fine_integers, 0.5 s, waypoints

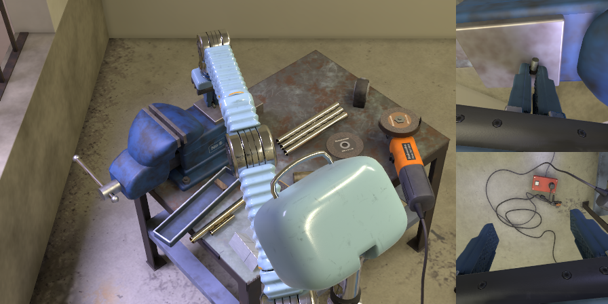R 451 21 775, 0 0 -100, 0 100 0, 94. L 338 791 608, 8 25 -97, -95 31 0, 10. Camera -528 -399 1916, 42 56 -72, 76 -65 -6
45082,2054,77482,11,-31392,25,9400,33756,79098,60759,-17125,23638,2294,971

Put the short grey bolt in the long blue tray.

45077,2044,77478,10,-31403,8,9400,32420,77873,66033,-17525,23382,2350,38
